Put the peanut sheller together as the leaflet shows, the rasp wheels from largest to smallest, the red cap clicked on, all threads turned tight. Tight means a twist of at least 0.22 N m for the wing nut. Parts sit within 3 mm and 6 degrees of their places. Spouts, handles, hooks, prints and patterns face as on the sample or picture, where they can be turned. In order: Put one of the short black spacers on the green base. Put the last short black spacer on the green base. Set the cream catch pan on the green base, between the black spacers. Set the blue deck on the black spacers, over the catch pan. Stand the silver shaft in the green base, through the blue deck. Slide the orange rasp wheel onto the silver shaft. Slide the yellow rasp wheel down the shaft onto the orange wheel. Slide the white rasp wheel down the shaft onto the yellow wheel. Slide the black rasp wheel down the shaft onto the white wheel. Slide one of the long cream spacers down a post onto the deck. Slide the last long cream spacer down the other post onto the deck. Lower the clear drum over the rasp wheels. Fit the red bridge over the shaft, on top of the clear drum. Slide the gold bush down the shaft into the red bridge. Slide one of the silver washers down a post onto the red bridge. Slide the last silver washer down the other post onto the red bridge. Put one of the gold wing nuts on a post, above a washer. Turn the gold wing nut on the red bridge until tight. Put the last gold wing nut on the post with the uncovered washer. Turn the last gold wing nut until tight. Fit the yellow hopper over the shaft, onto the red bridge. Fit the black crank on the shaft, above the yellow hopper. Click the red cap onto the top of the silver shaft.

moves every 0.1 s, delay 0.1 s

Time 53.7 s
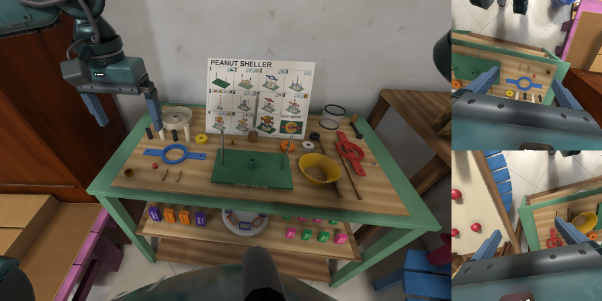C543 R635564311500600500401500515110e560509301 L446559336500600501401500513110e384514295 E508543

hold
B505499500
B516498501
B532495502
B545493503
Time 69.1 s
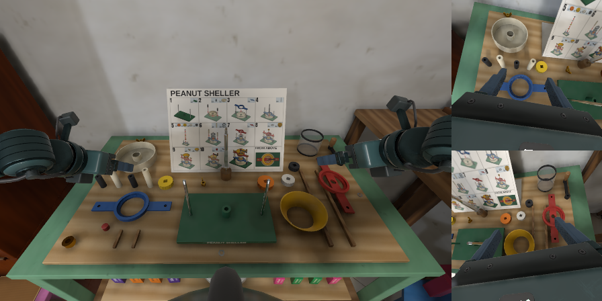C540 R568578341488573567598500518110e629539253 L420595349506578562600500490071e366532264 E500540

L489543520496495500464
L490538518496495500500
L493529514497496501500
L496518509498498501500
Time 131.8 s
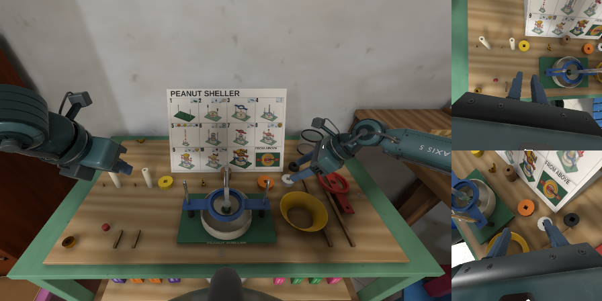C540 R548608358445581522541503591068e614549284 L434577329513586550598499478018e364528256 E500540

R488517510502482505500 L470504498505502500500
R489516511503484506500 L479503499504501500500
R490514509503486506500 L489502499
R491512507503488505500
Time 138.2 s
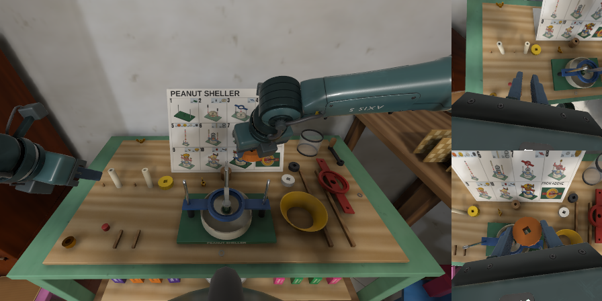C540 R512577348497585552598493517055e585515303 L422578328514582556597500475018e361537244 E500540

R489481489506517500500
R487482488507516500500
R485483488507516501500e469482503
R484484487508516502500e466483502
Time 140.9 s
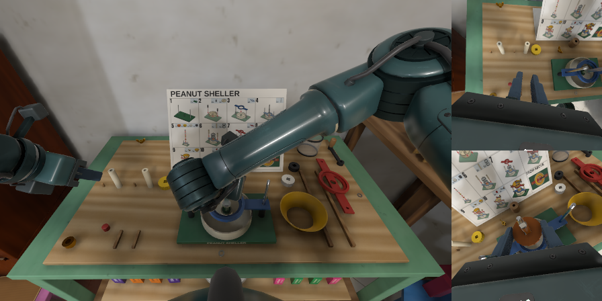C540 R497593336523570567595500468056e549520312 L422579328514582556597500475018e361537244 E500540

R500530500
R500533500
R500532500
R500524499
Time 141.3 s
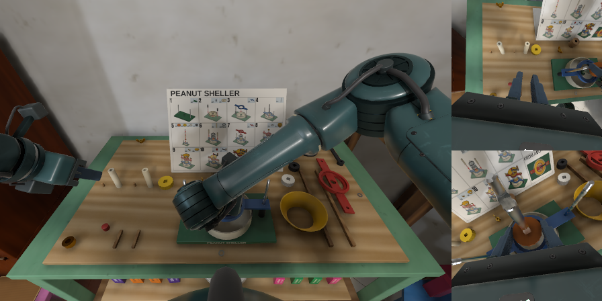C540 R497607336523570567595500468055e546528313 L422578328514582556597500475018e361537244 E500540

R500514500
R500506500
R500502500
hold
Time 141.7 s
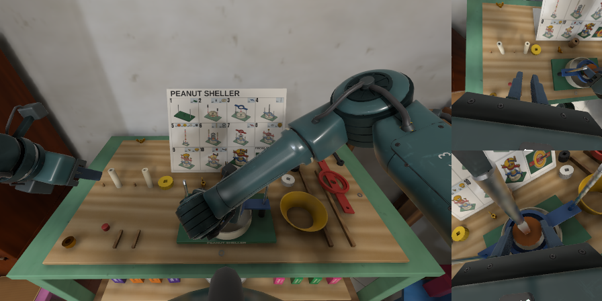C540 R497610336523570567595500468055e545531313 L422578328514582556597500475018e361537244 E500540

hold
R500501500500500500511
hold
hold
hold
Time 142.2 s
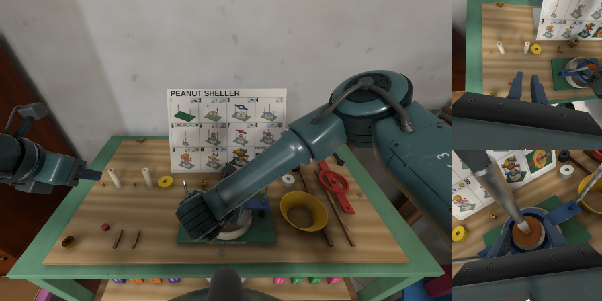C540 R497611336523570567595500468066e545531313 L422578328514582556597500475018e361537244 E500540

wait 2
R498494494 L503504505500498501539
R497488488 L506510511501495501500
R497482484499498500500 L509518519501492501500
R499478483497495499500 L512524525501489501500
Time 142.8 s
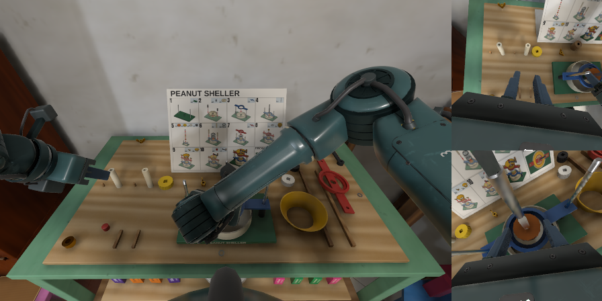C540 R496606331522571567595500469066e545528313 L424583332509581558598502482037e362533252 E500540

R505477486495490499500 L516528530503487501500
R512478490493486499500e530474496 L518531531504485501500
R516479493492484500500 L519531532504485500500
R517480495493483500500 L519531532505485500500
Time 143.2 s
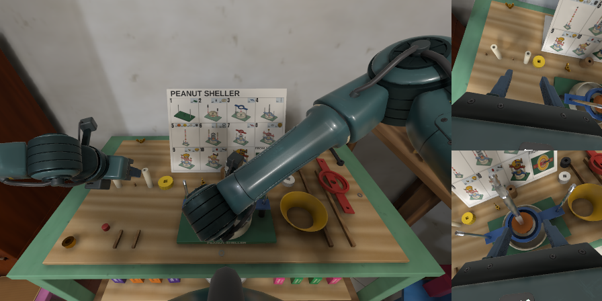C540 R500596326511577563599497488066e557518311 L431596346496579562600503503057e372529277 E500540

R521482498493483500500 L519531532505485500500
R524483501494483500500 L518530532506486500500
R527484504495483500500 L517527530506487500500
R531486508496482500500e559490470 L515524526506489500500
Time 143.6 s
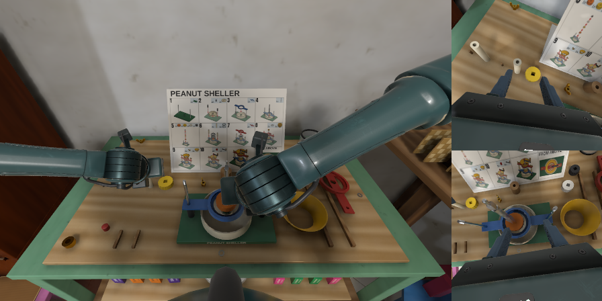C540 R510589326495582557599497514066e581512304 L439609360482573566597502524057e387536296 E500540

R536489513497482501500e563496463 L510518519504492500500
R540491518497482501500e562505458 L506511512503495500500
R541497521498482501500e555513458 L503505506502497500500
R539502523499482502500e546521461
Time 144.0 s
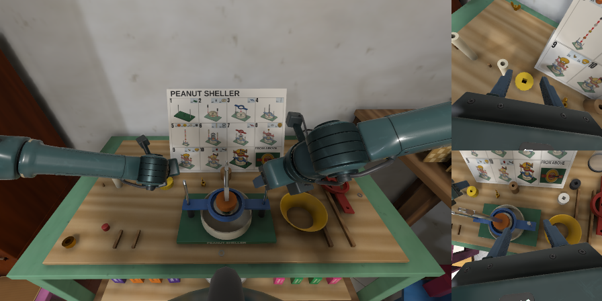C540 R527585333479584550592499540066e606513287 L443614366476570567595501532057e395541302 E500540

R535509524500481502500e535527469
R532516525501481502500e525525477
R528523525502482503500e516528486
R525528525502482503500e510526493
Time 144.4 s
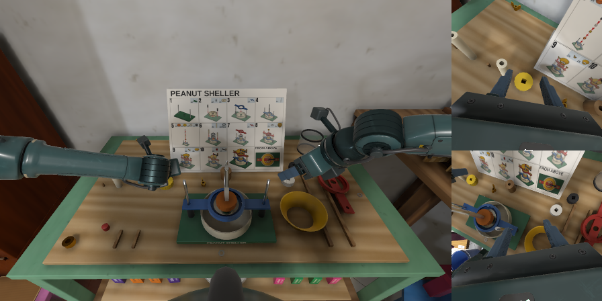C540 R541592344463583542577503563066e618525276 L443614366476570567595501533057e395541302 E500540

R523531526503482503500
R521532526504482504500
R521533526505482504500
R521533525505482505500
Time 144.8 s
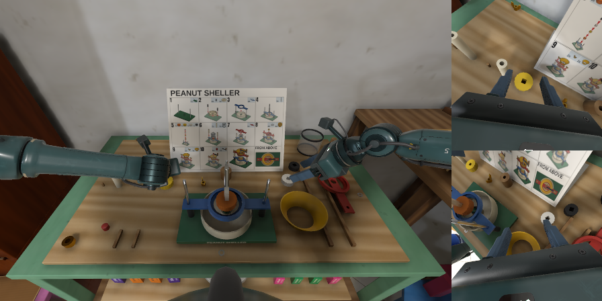C540 R551606355448579534558503581066e618536278 L442614366476570567595501533057e395541302 E500540

R520531524505483505500
R518528522506485505500
R513521517506489504500
R509513510504493502500
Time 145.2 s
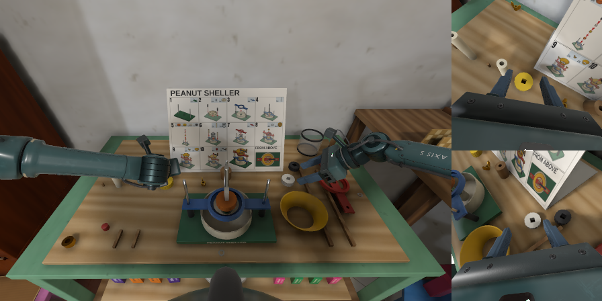C540 R559618364436572526539501592066e614549283 L442614366476570567595501533057e395541301 E500540

R505506505502497501500
hold
hold
hold
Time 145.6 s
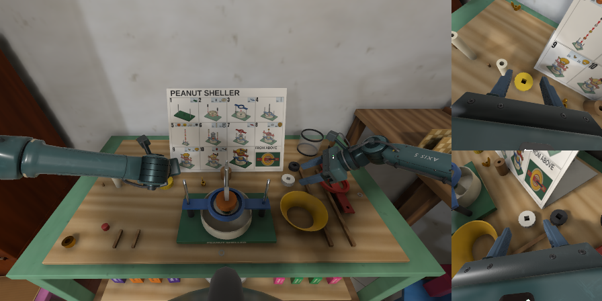C540 R560619365435571526536500593066e613551284 L442614366476570567595501533057e395541302 E500540

hold
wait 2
L500506500e503499502
L501514499
L501521498
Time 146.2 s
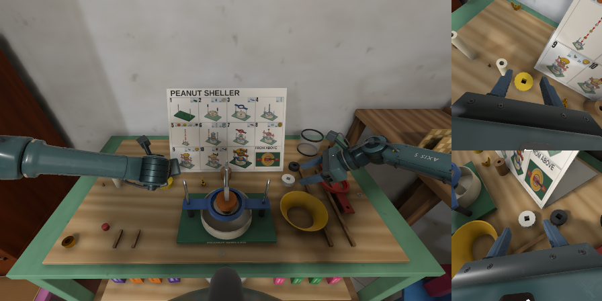C540 R560619365435571526536500593066e613551284 L443615366476570567595501533057e396541302 E500540

L501526498
L499524502
L498519505
L497513507
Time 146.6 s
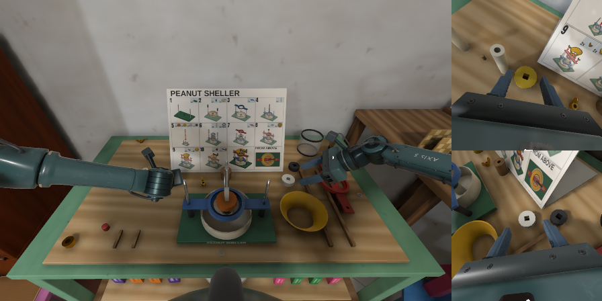C540 R560619365435571526536500593066e613551284 L442626366476570567595501533057e398548303 E500540

L498509507
L499505505
hold
hold
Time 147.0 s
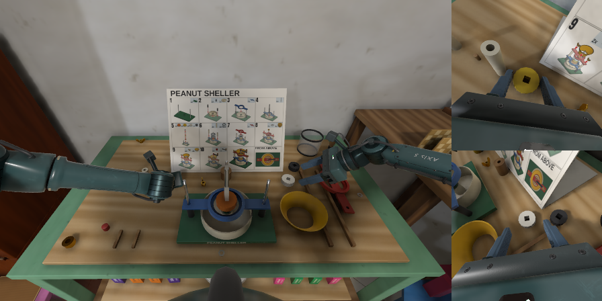C540 R560619365435571526536500593066e613551284 L442629368476570567595501532057e399549303 E500540

hold
L500499500500500500497
hold
L500500500500500500497
hold
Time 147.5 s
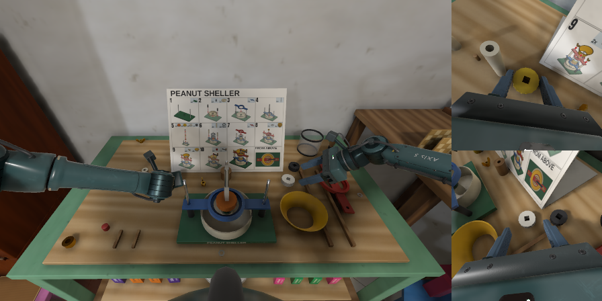C540 R560619365435571526536500593066e613551284 L442629368476570567595501532051e399549303 E500540

L500500500500500500497
L500500500
L500500500500500500497
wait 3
L500493500
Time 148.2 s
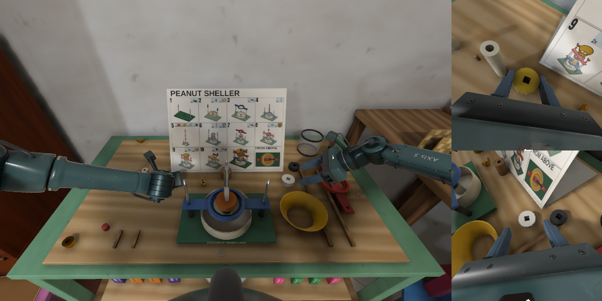C540 R560619365435571526536500593066e613551284 L442629368476570567595501532049e399549303 E500540

L501485500e497487500
L505475499
L511467498500501500500
L518461498500502500500
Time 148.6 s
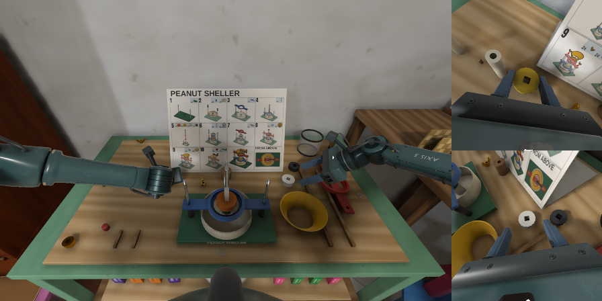C540 R560619365435571526536500593066e613551284 L443621368477570567595501532049e398543303 E500540

L523458498500502500500e505478505
L525457497500502500500e509476505
L525457497500502500500e511476505
L526457496500502500500
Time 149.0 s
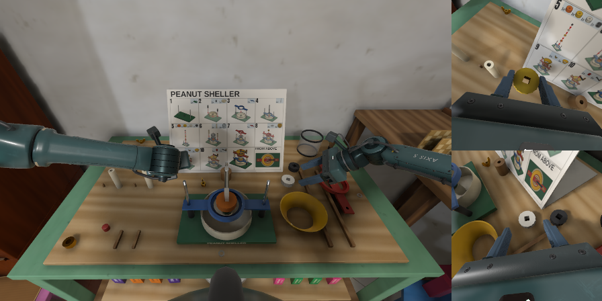C540 R560620365435571526536500593066e613551284 L452606367479570568596500530049e400536305 E500540

L527457494500502500500
L528461489500502500500
L530464484500503500500
L531468479500503500500
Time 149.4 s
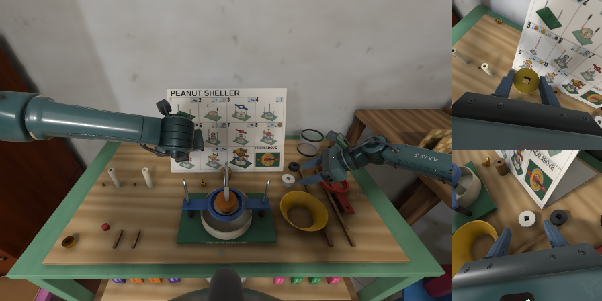C540 R560619365435571526536500593066e613551284 L465585363481570569597500526049e407525307 E500540

L532471475500502500500e521482505
L533475472500502500500e524481505
L533478469500502500500
L532479468500502500500
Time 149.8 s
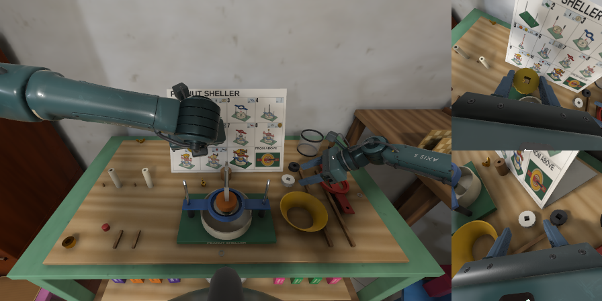C540 R560620365435571526536500593066e613551284 L479573352484570570597500522049e417518309 E500540

L532480469500502500500
L530483471500502500500
L526489475500502500500
L516501485
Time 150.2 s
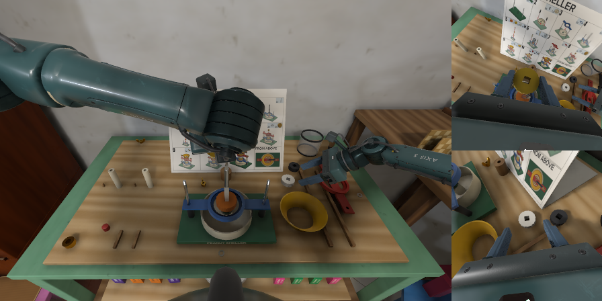C540 R560620365435571526536500593066e613551284 L493565338486570570598500520049e429514310 E500540

L506510495
L500509500
hold
hold
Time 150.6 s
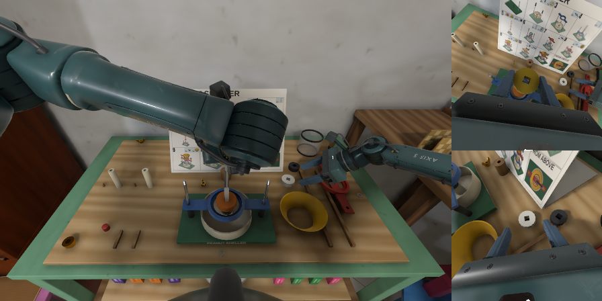C540 R560620365435571526536500593066e613551284 L496568336487570570598500519049e431515311 E500540

hold
hold
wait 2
L500506500
L500513500
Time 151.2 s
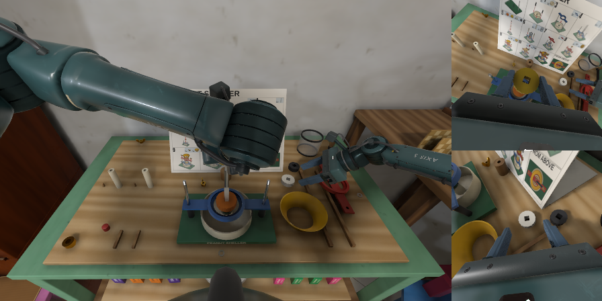C540 R560620365435571526536500593066e613551284 L495569336487570570598500519049e431516311 E500540

L500517500
L500517500
L500518499e503506502
L500518499
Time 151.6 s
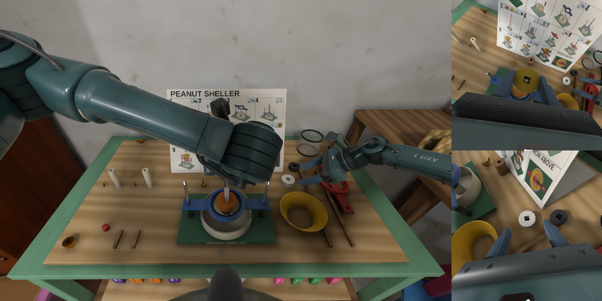C540 R560620365435571526536500593066e613551284 L495576336487570570598500519049e432519312 E500540

L500525500
L500532500
L500531500
L500527500
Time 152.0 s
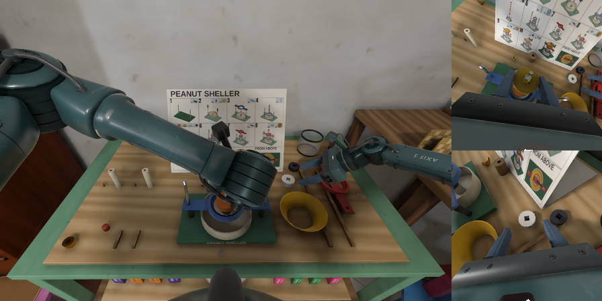C540 R560620365435571526536500593066e613551284 L495588336487570570598500519049e434526313 E500540

L500525500
L500524500
L500526500
L500527499e507513501
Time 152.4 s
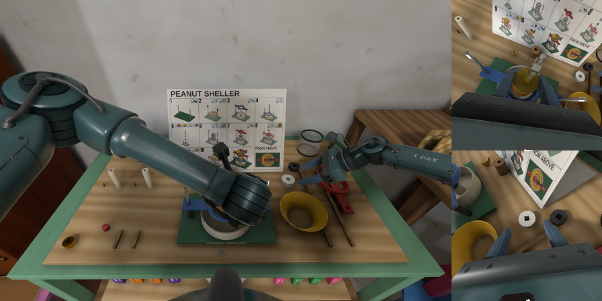C540 R560620365435571526536500593066e613551284 L495600336487570570598500519049e436533314 E500540

L500521499
L500513500
L500506500
hold
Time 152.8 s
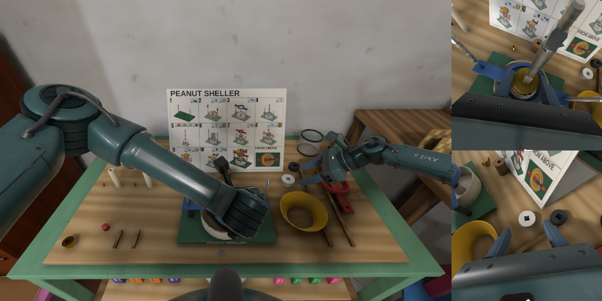C540 R560619365435571526536500593066e613551284 L495606336487570570598500519049e438536315 E500540

hold
L500500500499500500511
hold
L500500501500500500500
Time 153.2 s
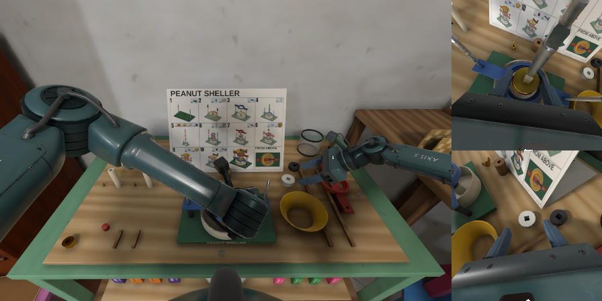C540 R560619365435571526536500593066e613551284 L495606336487570570598500519060e437536315 E500540

hold
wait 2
R496504502500500500497
R492509503
R487514505500500500497
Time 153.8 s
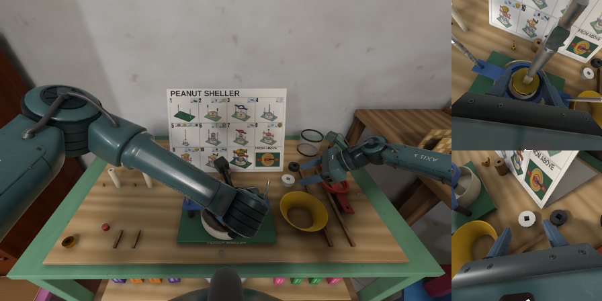C540 R559621365435571526536500593063e612552285 L495606336487570570598500519060e437536315 E500540

R485516506
R485515506500500500497
R488514505
R490510504
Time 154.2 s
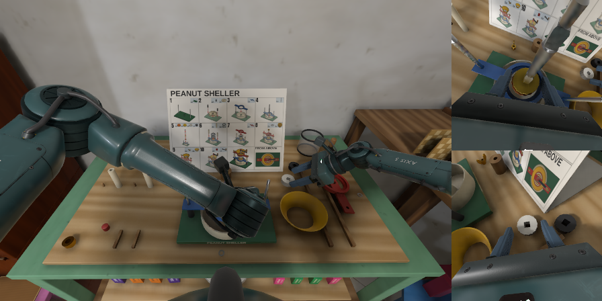C540 R553627368435571526536500593057e607556289 L495606336487570570598500519060e438536315 E500540

R493508503
R496504502
hold
hold
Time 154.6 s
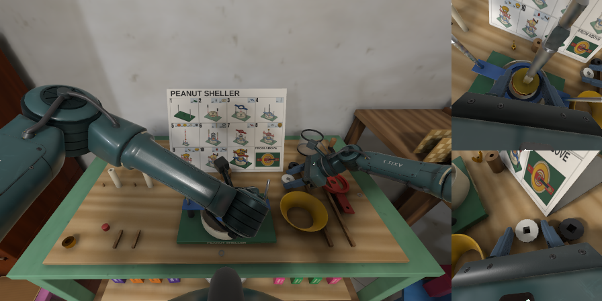C540 R550630369435571526536500593057e605558290 L495606336487570570598500519060e438536315 E500540

hold
R501500500500500500497
hold
R500500500500500500497
hold
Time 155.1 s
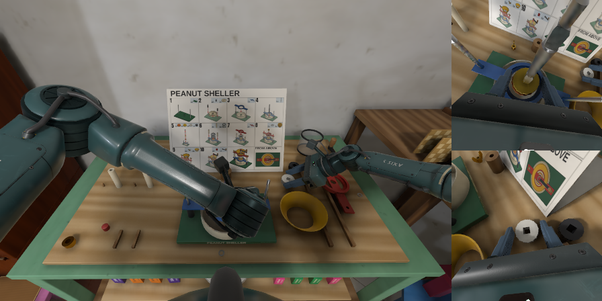C540 R551630369435571526536500593051e605558290 L495606336487570570598500519060e438536315 E500540

R500500500500500500497
hold
R500500500500500500497
hold
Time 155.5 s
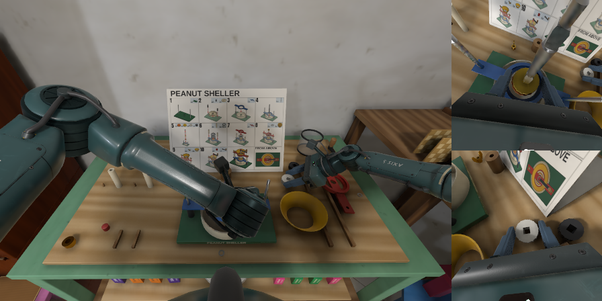C540 R551630369435571526536500593045e605558290 L495606336487570570598500519060e437536315 E500540

R500500500500500500497
hold
R500500500500500500497
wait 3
R500492500 L501495494
R499483499500500499500 L502489489
